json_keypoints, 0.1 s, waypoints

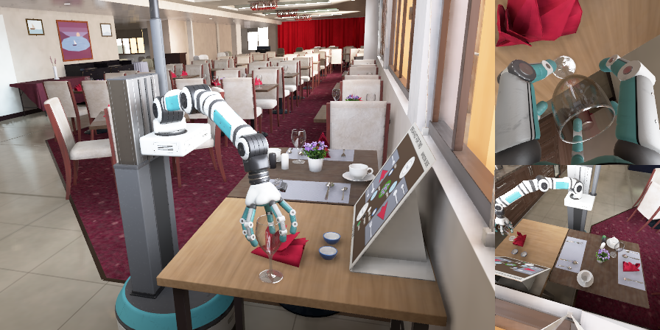R 644 -577 136, 22 -21 -95, 14 -96 25, 113, tips 0 -64 147, 62 -20 147, 38 53 147, -38 53 147, -62 -20 146. Base. Camera 885 -1552 659, -28 91 -30, 96 28 -4
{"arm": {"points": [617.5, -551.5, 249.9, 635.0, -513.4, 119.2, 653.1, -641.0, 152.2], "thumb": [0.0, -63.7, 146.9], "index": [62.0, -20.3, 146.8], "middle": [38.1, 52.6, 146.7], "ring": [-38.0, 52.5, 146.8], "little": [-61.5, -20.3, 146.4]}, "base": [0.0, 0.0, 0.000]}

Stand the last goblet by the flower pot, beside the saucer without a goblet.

{"arm": {"points": [618.0, -551.3, 250.0, 636.2, -519.3, 120.9, 651.8, -635.1, 150.6], "thumb": [0.0, -60.0, 146.8], "index": [55.0, -18.3, 146.8], "middle": [33.4, 46.2, 146.7], "ring": [-33.2, 46.1, 146.8], "little": [-53.4, -17.0, 146.4]}, "base": [-0.1, -0.2, 0.000]}
